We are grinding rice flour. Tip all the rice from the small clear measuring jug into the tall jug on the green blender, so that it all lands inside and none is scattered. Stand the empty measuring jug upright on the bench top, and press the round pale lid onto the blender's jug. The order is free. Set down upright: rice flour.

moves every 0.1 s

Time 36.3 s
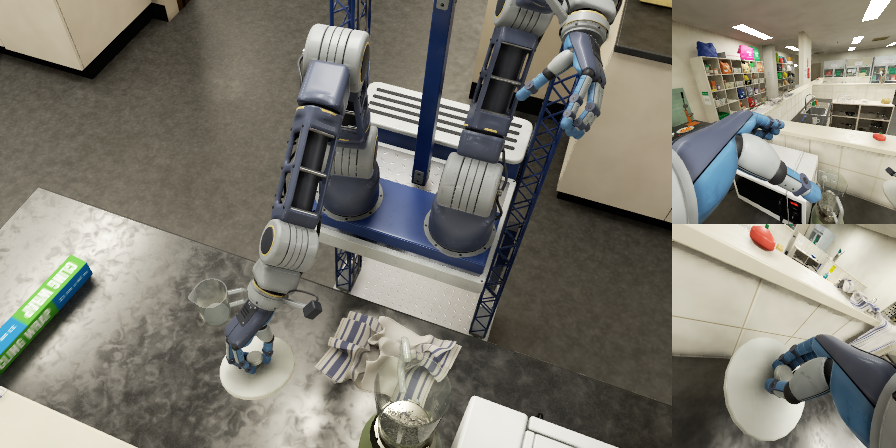C552 R468737361514596474412500452013t513526604i518551605m503552604r489547602e500662460 L572646411436562454460525588081t513510603i518411604m503411605r489410602e591677518

R535460493500502500500
R538465492500502500500t500506499m500498500
R543472491500502500500t500505499
R547478491500502500500t500503499i500498499m500499500
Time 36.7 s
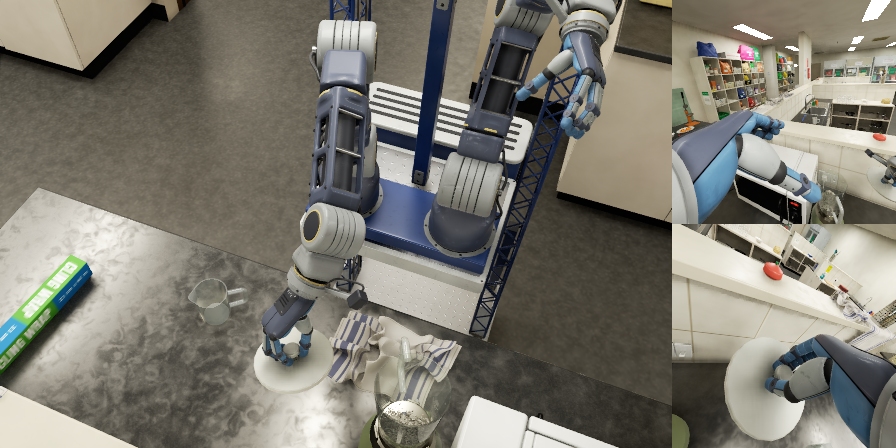C552 R485723357513596474411500455012t513527604i517551605m503552605r489547602e504661462 L572646411436562454460525588081t513510603i518411604m503411605r489410602e591677518

R550485490500502500500t500501500
R550490489500502500500i500499500m501500500
R551496489500502500500t499500500
R550501489i501500500m500501500
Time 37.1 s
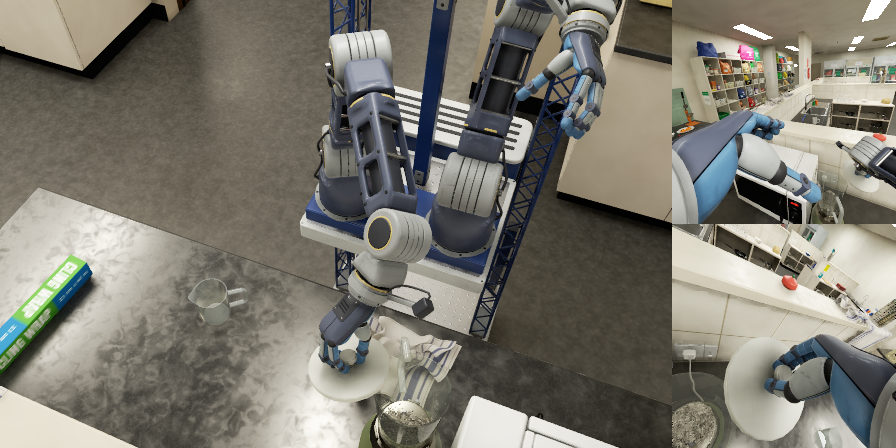C552 R507720351513596474410500457014t513525604i517551605m504552605r489547602e510662457 L572646411436562454460525588081t513510603i518411604m503411605r489410602e591677518

R544504491500501500500
R536505493500502500500e517507486
R527504495t501500500
R518503497i499500500
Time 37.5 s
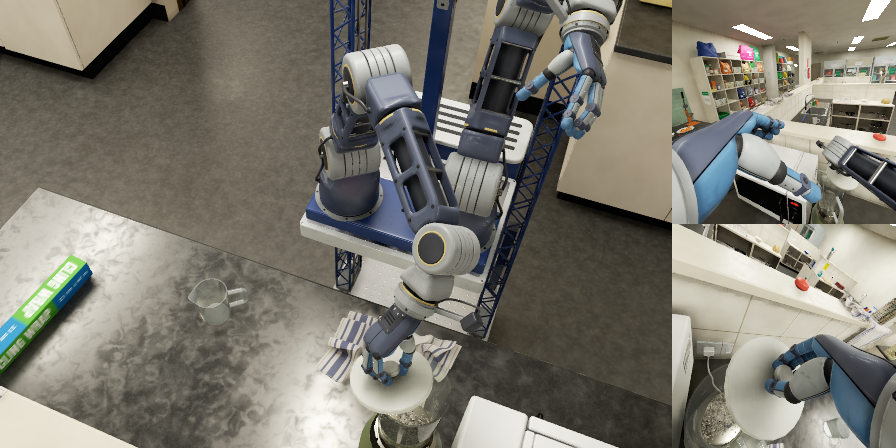C552 R521722348512596474409500459014t513525604i518551605m503553605r489547602e516665451 L572646411436562454460525588081t513510603i518411604m503411605r489410602e591677518

R508501499
R503500501t500501500m500499500
Ri500499500
Rt500502499
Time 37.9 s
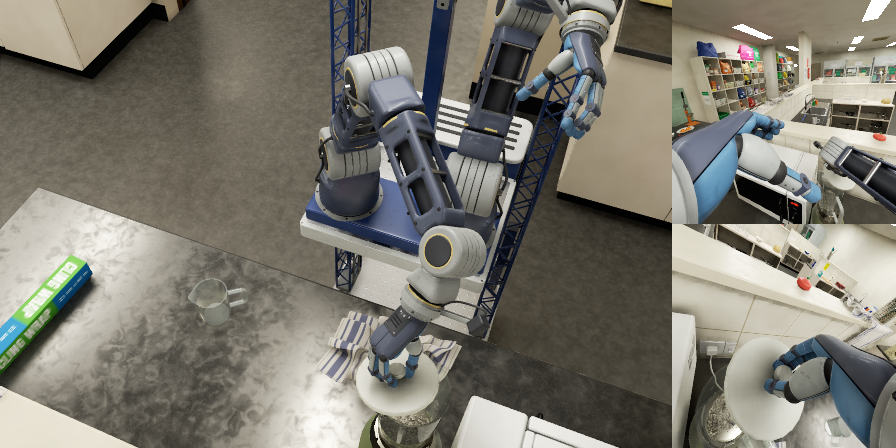C552 R523722348512596474409500459014t513525605i518551605m503553605r489547602e517666450 L572646411436562454460525588081t513510603i518411604m503411605r489410602e591677518

R500498501r500499500
Rt500501500
R500499501
R502500501501500501500t500503500i500498500
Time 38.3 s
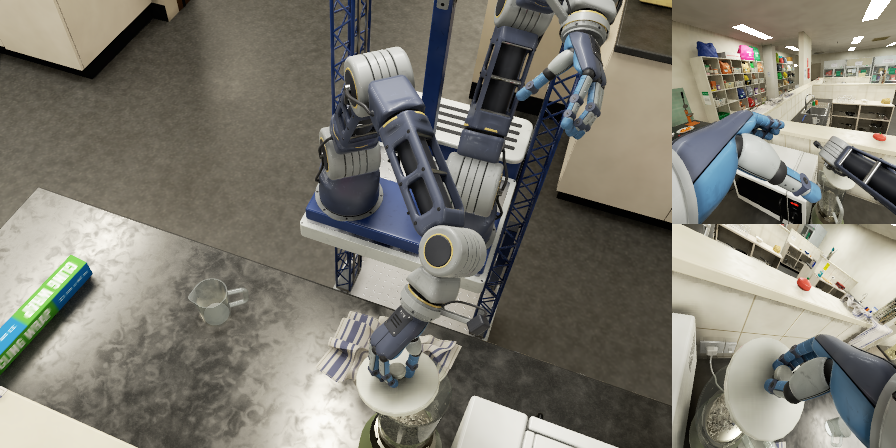C552 R523722348512596474409500459014t513525604i518551605m503552605r489546602e517666450 L572646411436562454460525588081t513510603i518411604m503411605r489410602e591677518

R504501501503500501500
R506502500505500502500
R506503500506500502500t500502500
R508503500508500502500t500501500
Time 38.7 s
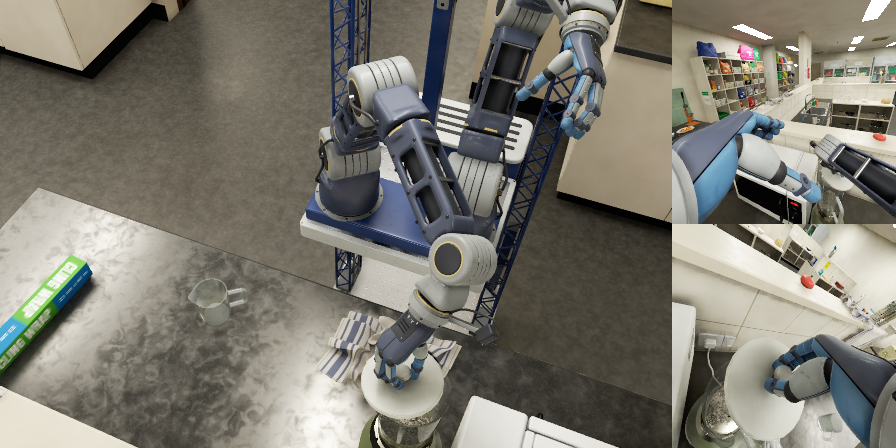C552 R525724347509598482409501459013t513526605i518551606m503553605r489546602e519668447 L572646411436562454460525588081t513510603i518411604m503411605r489410602e591677518

R508503499508500503500
R508505499508500504500i500499500
R508506500508500503500
R507507500507500502500
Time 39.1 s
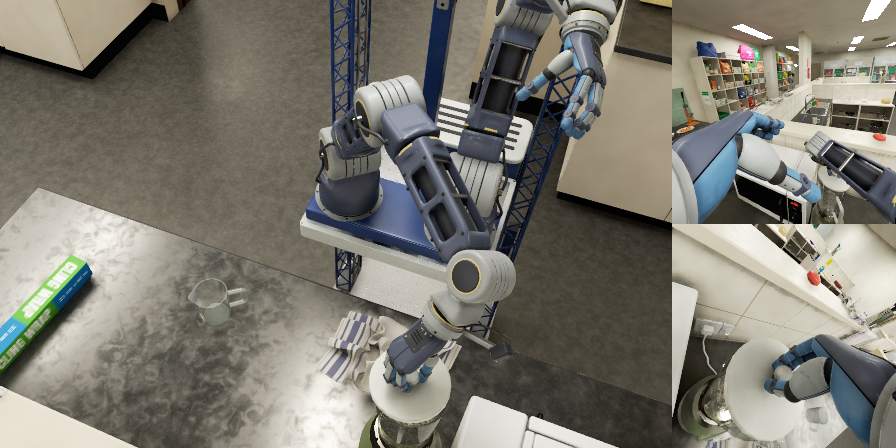C552 R529726347505600494409502459014t513525605i518551606m503553605r489546602e522673440 L572646411436562454460525588081t513510603i518411604m503411605r489410602e591677518

R506507500504500501500
R504508501502500501500
R502508501
R500509501t500501499
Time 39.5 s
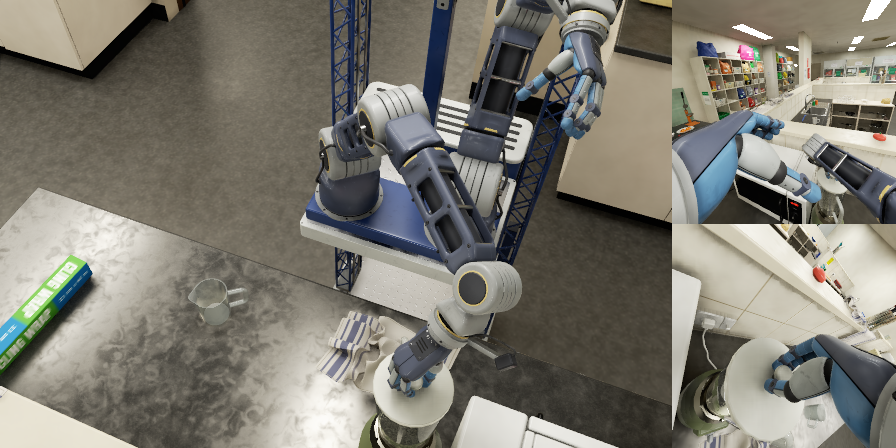C552 R530731347504600497409502459014t513525605i518551606m503553605r489546602e523675437 L572646411436562454460525588081t513510603i518411604m503411605r489410602e591677518

R500508501
R500508502
R500511502t500502500
R501510502
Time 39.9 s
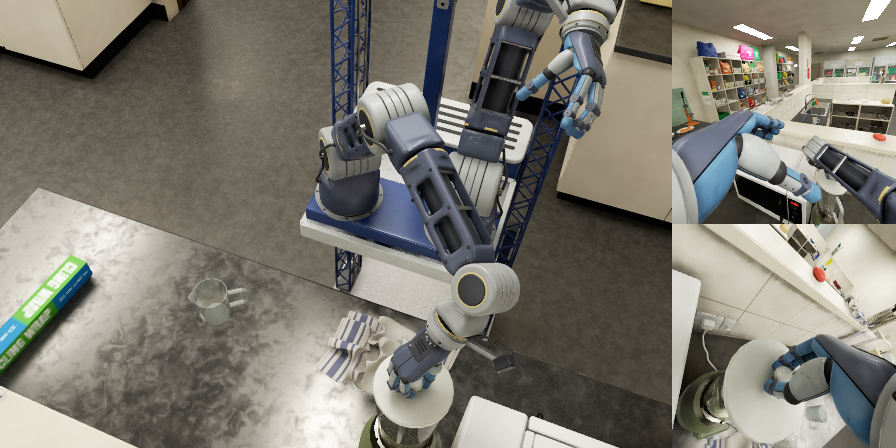C552 R530731347503600496409501459014t513524605i518549605m503551604r489546602e523675437 L572646411436562454460525588081t513510603i518411604m503411605r489410602e591677518

Rm500501501
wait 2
R501506502
R501503502
R501499501
R500496501
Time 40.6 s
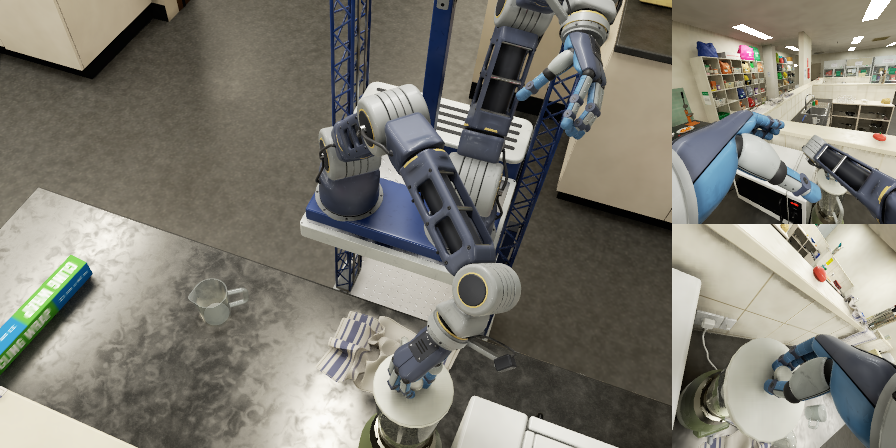C552 R530731347503600497409502459014t513524605i518550606m503552605r489546602e523675437 L572646411436562454460525588081t513510603i518411604m503411605r489410602e591677518

R500495502
hold
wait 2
R500499501t500501500i500499500
R500500501t500501500i500499500
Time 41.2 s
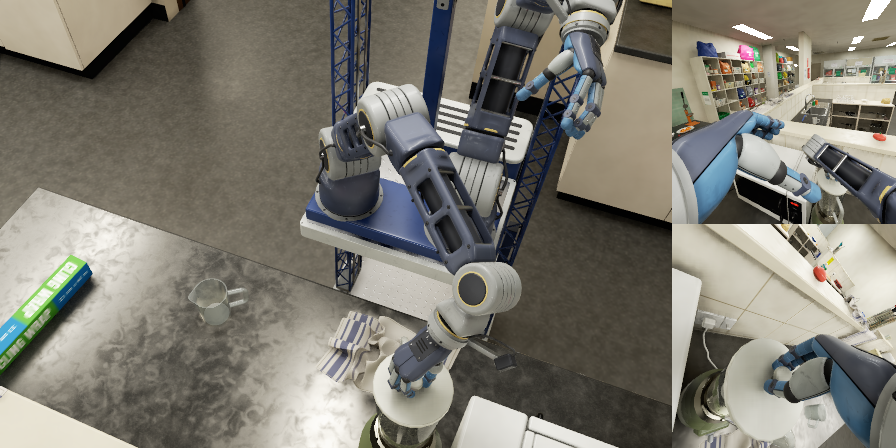C552 R530731347504600497409502459015t513524605i518551606m503553606r489546602e523675437 L572646411436562454460525588081t513510603i518411604m503411605r489410602e591677518

R500500501t500498500i500502500m500502500r500502500
Rt500496500i500505500m500505500r500505500
Rt500489499i500514499m500511500r500511500
Rt500480499i500523499m500520499r500523501
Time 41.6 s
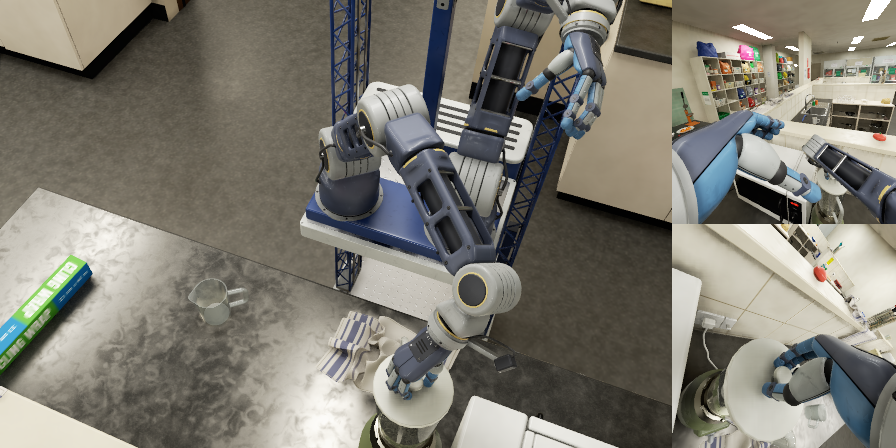C552 R530731347504600497409502459030t513518605i518559606m503560606r489554602e523675437 L572646411436562454460525588081t513510603i518411604m503411605r489410602e591677518

Ri500520499
R500498502m500512500
R499490503m500505500r500510499
R498480504
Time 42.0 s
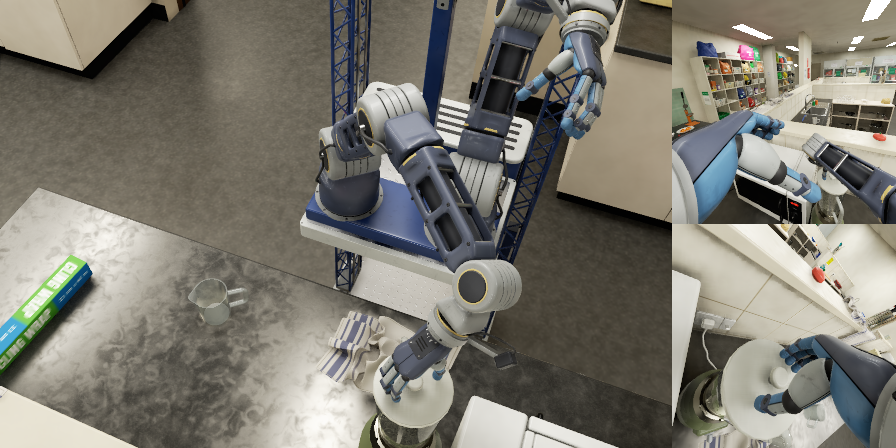C552 R530728347504600497409502460060t513503604i518576605m503575605r489573603e523675437 L572646411436562454460525588081t513510603i518411604m503411605r489410602e591677518

R495471510
R491466517
R486466525
R483470531
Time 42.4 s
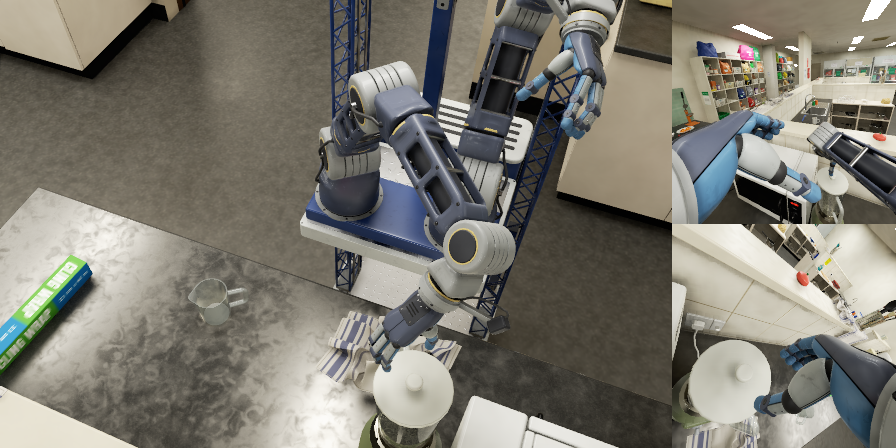C552 R525715355504600497409502459061t513503604i518576605m503576605r489576602e519669445 L572646411436562454460525588081t513510603i518411604m503411605r489410602e591677518

R482476533
R483482531
R487488524
R491492517
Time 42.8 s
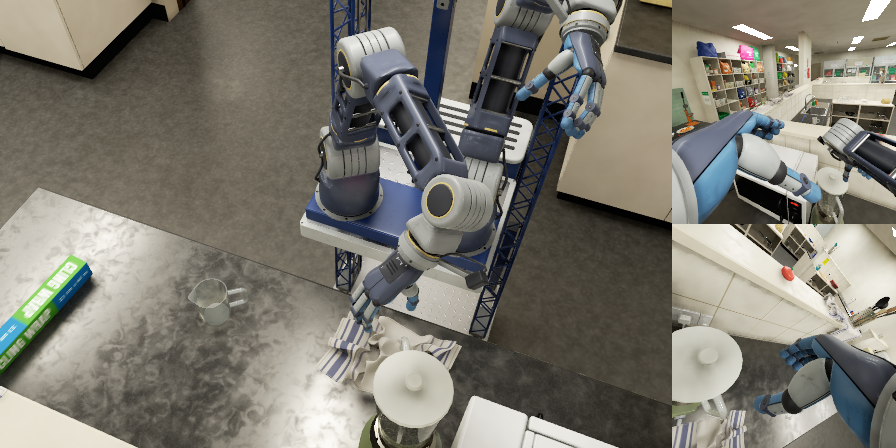C552 R519708367504600497409502459061t513503604i518576605m503576605r489576602e515662458 L572646411436562454460525588081t513510603i518411604m503411605r489410602e592677518

R495496509
hold
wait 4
R501499501
hold
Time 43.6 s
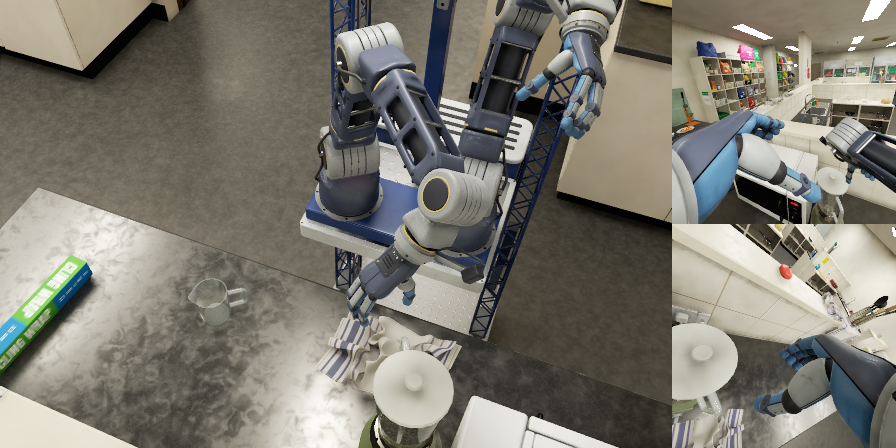C552 R518707368504600497409502460061t513503604i518576605m503576605r489576602e514662460 L572646411436562454460525588081t513510603i518411604m503411605r489410602e591677518

hold
hold
hold
hold
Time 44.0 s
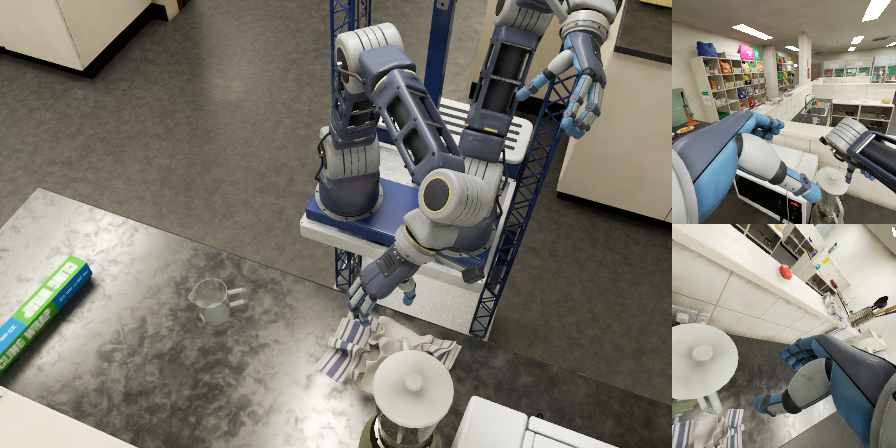C552 R518707368504600497409502459061t513503604i518576605m503576605r489576602e514662460 L572646411436562454460525588081t513510603i518411604m503411605r489410602e591677518

hold
hold
hold
hold
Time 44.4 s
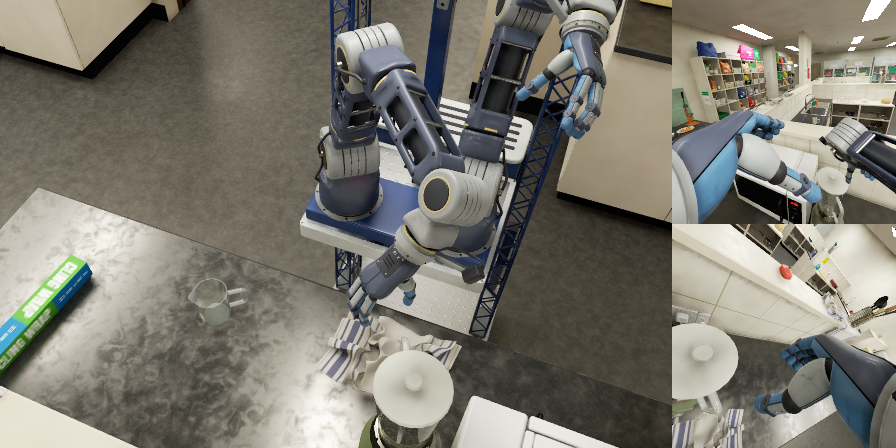C552 R518707368504600497409502459061t513503604i518576605m503576605r489576602e514662460 L572646411436562454460525588081t513510603i518411604m503411605r489410602e591677518

done
